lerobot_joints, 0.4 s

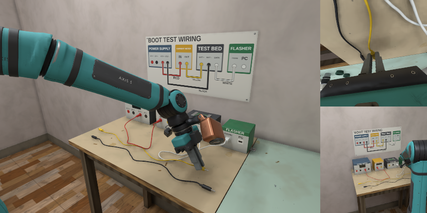R joints 23 -1 118 -33 55 84, 566 -317 42, 0 -48 -88, 100 2 -1, 10. Camera 56 -534 439, 76 56 -33, 58 -81 -3
{"j1.pos": 22.6, "j2.pos": -0.8, "j3.pos": 118.5, "j4.pos": -32.5, "j5.pos": 54.9, "j6.pos": 83.8, "grip.pos": 10}

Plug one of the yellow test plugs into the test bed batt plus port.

{"j1.pos": 20.9, "j2.pos": -4.0, "j3.pos": 117.5, "j4.pos": -27.9, "j5.pos": 49.5, "j6.pos": 63.0, "grip.pos": 0}
